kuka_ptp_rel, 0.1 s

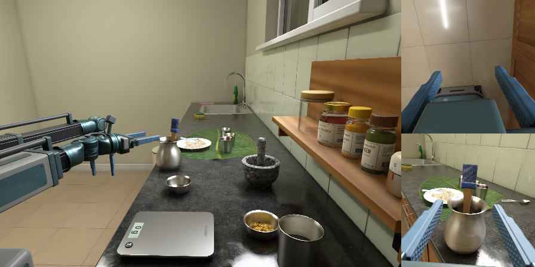R joints 16 2 9 -80 -22 -99, 635 -426 1062, 79 -61 -7, -61 -79 0, 74. L joints -23 200 206 0 -90 23, 790 -151 839, 0 0 -100, 0 -100 0, 80. Torso joints 589. Camera -254 -670 1313, 96 5 -26, 5 -100 -2

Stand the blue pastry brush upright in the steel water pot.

END
